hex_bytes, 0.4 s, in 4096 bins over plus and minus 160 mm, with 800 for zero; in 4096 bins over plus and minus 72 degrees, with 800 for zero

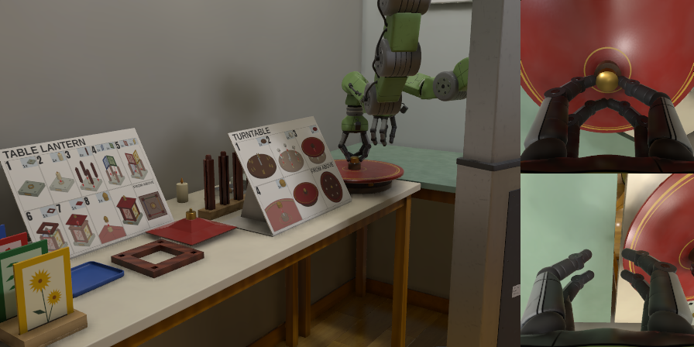R 456 382 2171, 0 100 0, -59 0 -81, 42, tips 18 -29 147, 18 29 147, -18 29 146, -18 -29 146. L 325 414 2032, 0 100 0, -100 0 5, 25, tips 18 20 146, 18 -21 146, -18 -5 141, -18 6 141. Base. Camera 514, 0 22 97, 100 2 0

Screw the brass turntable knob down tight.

800800800800800800AA3800800800800800800800800800800800800850758808802802D6BEAA800800800800800800800800800800800800800800800
